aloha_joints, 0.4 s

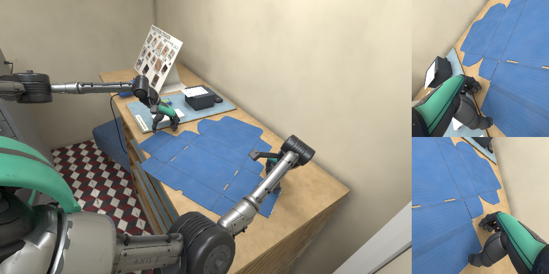R joints 53 22 -10 58 38 -76 -45, 654 -318 821, -3 -17 -98, 79 61 -13, 70, tips 15 5 125, 21 89 126, 4 90 125, -12 90 122, -27 92 108. L joints 63 38 -63 89 46 -68 22, 589 153 823, -8 16 -98, -92 36 13, 69, tips 15 -5 125, 21 -89 125, 4 -89 125, -12 -90 122, -28 -92 108. Torso joints 240. Base. Camera 114 -427 1366, 63 48 -61, 65 -76 7
[1.094, 0.661, -1.103, 1.546, 0.799, -1.185, 0.389, 0.72, 0.015, -0.005, 0.125, 0.021, -0.089, 0.125, 0.004, -0.089, 0.125, -0.012, -0.090, 0.122, -0.028, -0.092, 0.108, 0.918, 0.381, -0.168, 1.011, 0.662, -1.324, -0.777, 0.72, 0.015, 0.005, 0.125, 0.021, 0.089, 0.126, 0.004, 0.090, 0.125, -0.012, 0.090, 0.122, -0.027, 0.092, 0.108, 0.240, 0.000, 0.000, 0.000]

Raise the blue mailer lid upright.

[1.091, 0.657, -1.102, 1.538, 0.797, -1.181, 0.385, 0.73, 0.015, -0.004, 0.125, 0.021, -0.089, 0.125, 0.004, -0.089, 0.125, -0.012, -0.090, 0.122, -0.028, -0.092, 0.109, 0.923, 0.379, -0.171, 1.002, 0.660, -1.321, -0.779, 0.73, 0.015, 0.005, 0.125, 0.021, 0.089, 0.125, 0.004, 0.090, 0.125, -0.012, 0.090, 0.122, -0.027, 0.092, 0.108, 0.240, 0.000, 0.000, 0.000]
